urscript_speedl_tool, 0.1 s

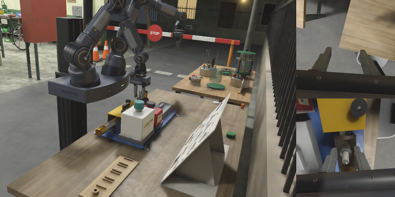R -18 474 1316, 0 100 0, -91 0 41, 34. L 233 255 1774, 1 100 0, -25 0 -97, 58. Base. Camera 592, 3 35 94, 100 -7 0

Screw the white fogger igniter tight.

speedl(in_tool([0.002, 0.006, -0.004, -0.04, -0.06, -2.11]), a=5) # right
rq_move(175) # right
speedl(in_tool([0.000, 0.000, 0.000, 0.00, 0.00, 0.00]), a=5) # left
rq_move(120) # left
set_base([0.000, 0.000, 0.00])
